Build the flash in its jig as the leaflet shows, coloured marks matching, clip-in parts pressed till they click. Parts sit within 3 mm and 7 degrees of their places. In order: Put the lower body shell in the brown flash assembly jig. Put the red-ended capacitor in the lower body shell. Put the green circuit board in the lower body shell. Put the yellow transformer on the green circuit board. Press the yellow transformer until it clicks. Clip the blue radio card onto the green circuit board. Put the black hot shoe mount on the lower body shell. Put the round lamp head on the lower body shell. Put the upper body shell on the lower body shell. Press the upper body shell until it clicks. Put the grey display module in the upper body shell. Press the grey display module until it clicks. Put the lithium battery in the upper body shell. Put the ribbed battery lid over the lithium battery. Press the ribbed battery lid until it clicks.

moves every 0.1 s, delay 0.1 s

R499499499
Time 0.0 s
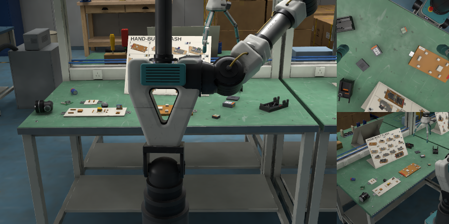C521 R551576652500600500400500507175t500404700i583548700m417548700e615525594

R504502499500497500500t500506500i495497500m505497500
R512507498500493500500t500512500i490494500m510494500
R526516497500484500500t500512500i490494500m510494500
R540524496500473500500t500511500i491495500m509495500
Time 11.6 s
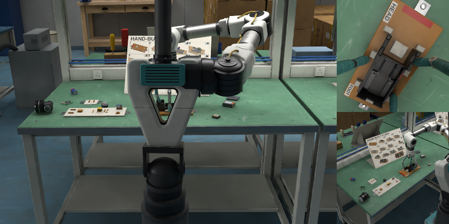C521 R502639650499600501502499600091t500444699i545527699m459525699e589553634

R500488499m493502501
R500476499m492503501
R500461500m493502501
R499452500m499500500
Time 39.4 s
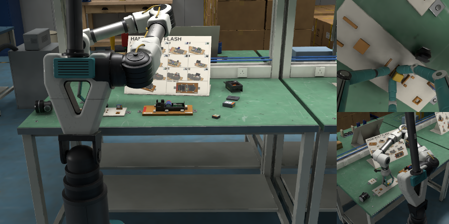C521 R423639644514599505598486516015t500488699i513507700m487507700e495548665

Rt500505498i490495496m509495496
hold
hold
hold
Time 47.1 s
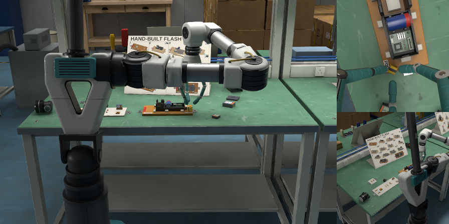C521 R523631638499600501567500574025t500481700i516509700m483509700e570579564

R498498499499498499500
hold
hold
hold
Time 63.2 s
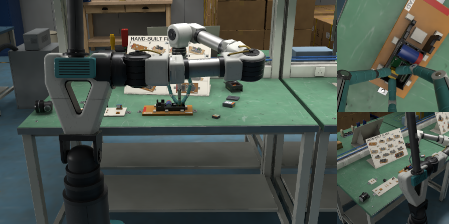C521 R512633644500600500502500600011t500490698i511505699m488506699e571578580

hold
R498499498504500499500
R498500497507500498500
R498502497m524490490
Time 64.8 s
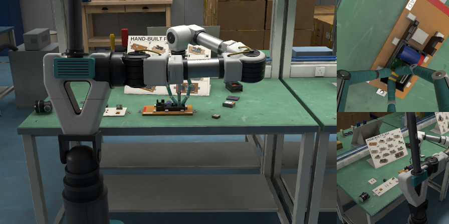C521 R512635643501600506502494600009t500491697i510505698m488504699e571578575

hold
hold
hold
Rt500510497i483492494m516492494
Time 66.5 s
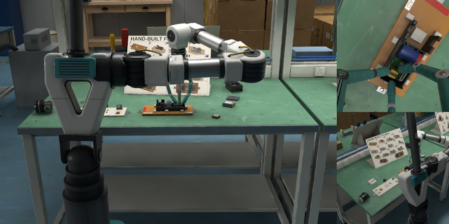C521 R512631644501600506502494600021t500487697i517509699m482507699e571577576

R499460499t500497501i499500500m501501500
R499462499t500495501m501502500
R498471499t500496502
Rt500497501i500501500
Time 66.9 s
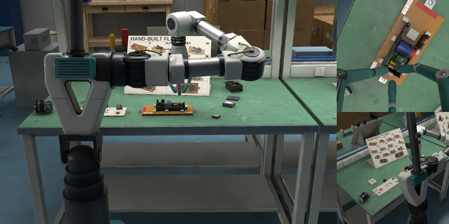C521 R512619644501600506502494600024t500483699i516509699m483509699e571576580

R498492499
Rt500499500
hold
R499499499
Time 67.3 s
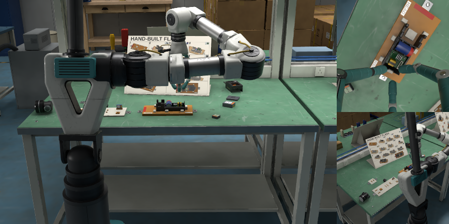C521 R512618644501600506502494600025t500481699i516510699m483509699e570576581

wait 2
R499500500
Re500496493
hold
Re499490490
Re499489490
Re499487489
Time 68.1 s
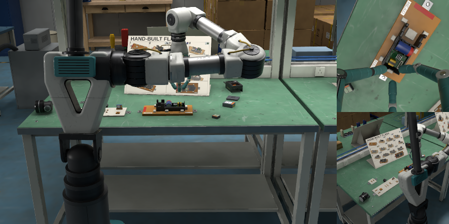C521 R512618644501600506502494600025t500481699i516510699m483509699e570573580

Re499486489
R499500499e499485488
Re499483488
Re499482488
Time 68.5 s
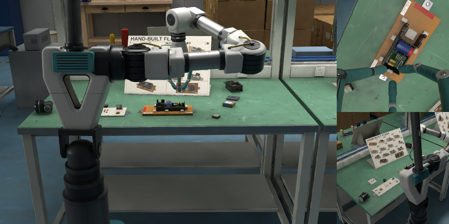C521 R512618644501600506502494600025t500481699i516510699m483509699e570568577

Re499480488
Re499479489
Re499477489
Re499476490
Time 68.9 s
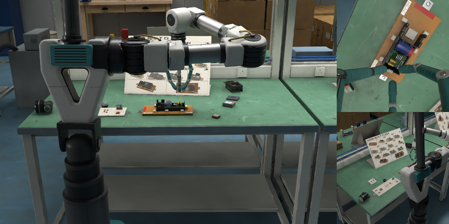C521 R512618644501600506502494600025t500481699i516510699m483509699e570562575

Re499475490
Re499475491
Re499475491
Re499475492
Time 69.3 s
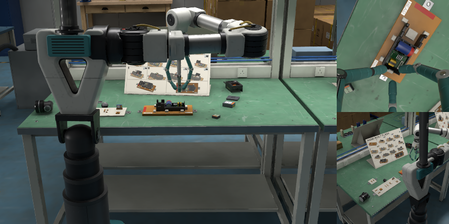C521 R512618644501600506502494600025t500481699i516510699m483509699e570553573

Re499475493
Re499475494
Re499475495
Re499475495
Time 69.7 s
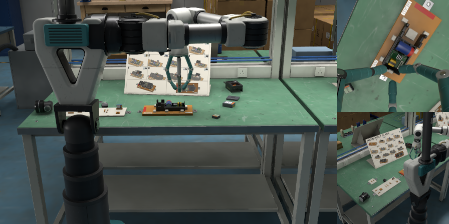C521 R512618644501600506502494600025t500481699i516510699m483509699e569545573

Re499475496
Re499475497
Re499475498
Re499476498
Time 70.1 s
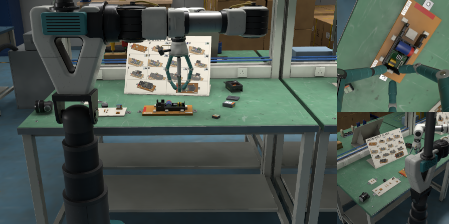C521 R512618644501600506502494600025t500481699i516510699m483509699e569537573

Re499476499
Re499476499
Re499475500
R498498499e499476501
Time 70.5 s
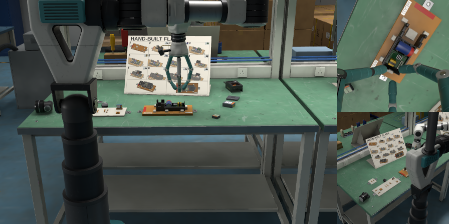C521 R512618644501600506502494600025t500481699i516510699m483509699e569529574

Re499478502
Re499481501
Re500483500
Re500485500
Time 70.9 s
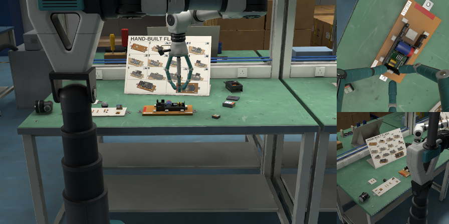C521 R512618644501600506502494600025t500481699i516510699m483509699e568522575

Re500487500
Re500488500
Re500490499
R499498499e500491499
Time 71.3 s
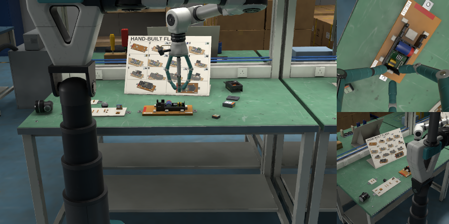C521 R512618644501600506502494600025t500481699i516510699m483509699e568518577

Re500493498
hold
hold
hold
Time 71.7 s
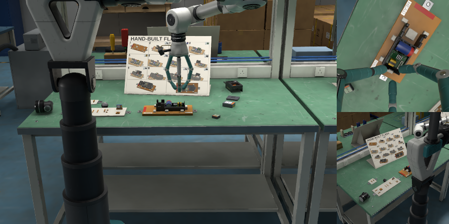C521 R512618644501600506502494600025t500481699i516510699m483509699e568516577

hold
R490498501500507500500t500504500i497498500m503499500
R480498502500515501500t500505498i494496498m506497498
R466498504500528502500t500501500i500500501m501500500
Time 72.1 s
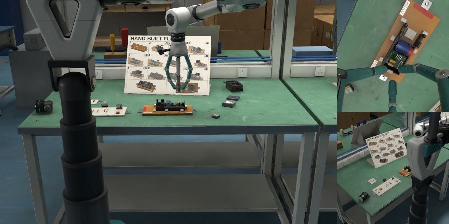C521 R509618644501600506511494599016t500485698i512507698m487507698e567517579

R457498506500540502500t500503499i497498499m504498499
R452498507500550503500t500511497i486492495m514492495
R451498507500556503500t500501500i498499499m501499500e487510541
R453498506499559503500t500507498i490494497m509495497
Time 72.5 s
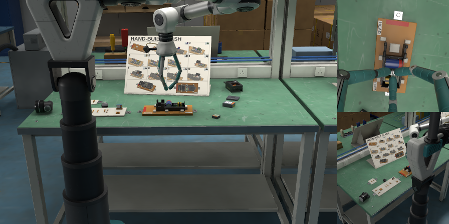C521 R496618646501600505556495583001t500491697i506503696m494503696e563520591

R455498505499561503500t500493503i508505504m492505504
R457499505499561503500i507504503
R458499505500561502500
R459499506500561502500
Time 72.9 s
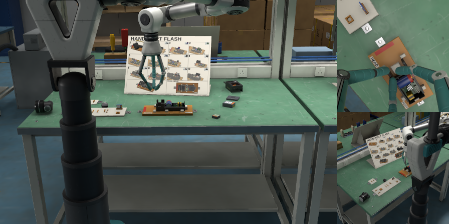C521 R481618647500600503596499528017t500485700i513507699m487507700e557525604

R459498506500562502500e480515531
R459498506500562502500e479515530
R458499506499561502500e477516530
R457501506499561501500e474519530
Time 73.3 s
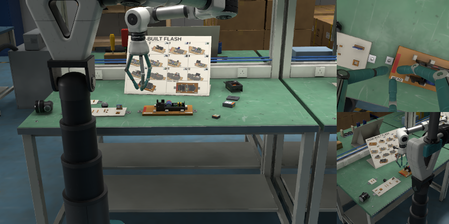C521 R468617649500600502591501459018t500485700i513507699m487508700e549531615

R456503506499560501500
R456507506500557501500
R458512505500552501500
R465519503500544500500
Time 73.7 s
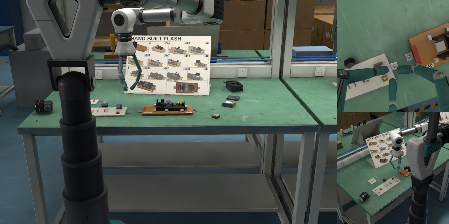C521 R454620650500600501547501412018t500485700i513507699m487508700e538538625

R473524503500536500500
R483526501500525500500
R490524500500515500500
R496516500
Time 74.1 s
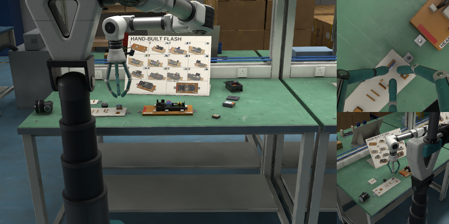C521 R447628651500600500515500401018t500485700i513507699m487508700e531546627

hold
hold
R499499499
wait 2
R499505499
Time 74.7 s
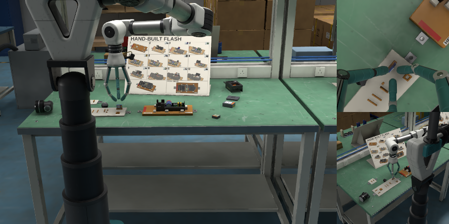C521 R446630651500600500513500401018t500485700i513507699m487508700e531547627

R499511499
R498516499
R498517499500500501500
R498515499
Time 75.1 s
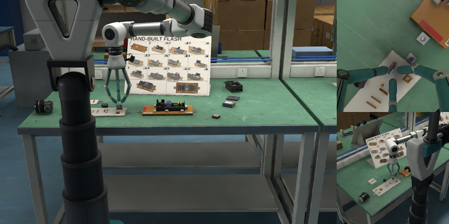C521 R446634651500600500513500401018t500485700i513507699m487508700e530549626

R499512499
hold
R499503499
hold
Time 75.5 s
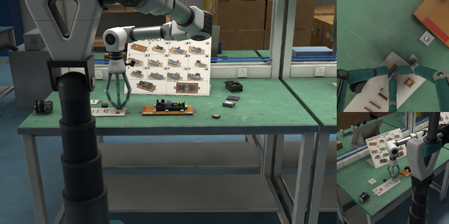C521 R446638651499600500513500401018t500485700i513507699m487508700e530551625

hold
hold
Rt500503500i498499500m503498500
Rt500505500i496498500m505497500
Rt500505500i496498500m505497500
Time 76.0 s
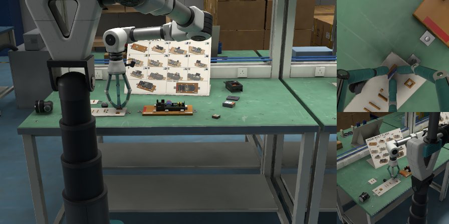C521 R446638651499600500513500401015t500486700i512507699m488507700e530551625

Rt500505500i496498500m505497500
Rt500505500i496498500m505497500
Rt500501500i496497500m501499500
Ri495497500
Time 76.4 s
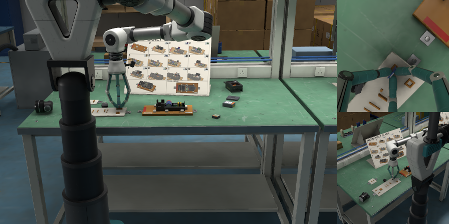C521 R446638651499600500513500401005t500491700i508505700m493505701e530551625

Rt500505498i496497498m506496497
Rt500511496i493495496m511493495
hold
R499497499t500509497i493495497m508494497
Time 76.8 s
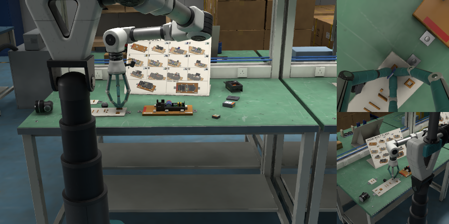C521 R446638651499600500513500401002t500492700i506504699m495504699e530551625

R499488499m507493497
R501476499e507486502
R510459499
R522448498
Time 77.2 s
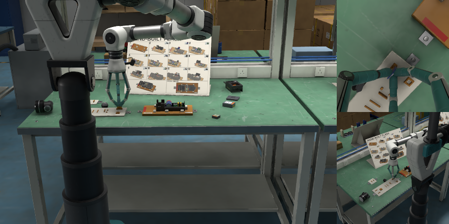C521 R447632651499600500514500401002t500492699i506504699m495504699e532547626

R543450496
R560461495500499500500
R575478494t500509497i492493496m508491496
R580489494t500510497
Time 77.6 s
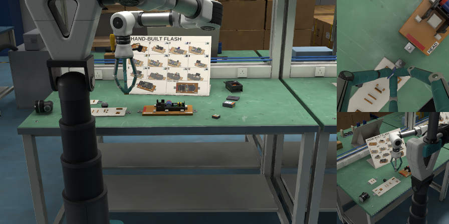C521 R461619650499600501514501401002t500492699i506504699m495504699e546537616

R582496494
R581499494
R577501494
R571504495500500499500
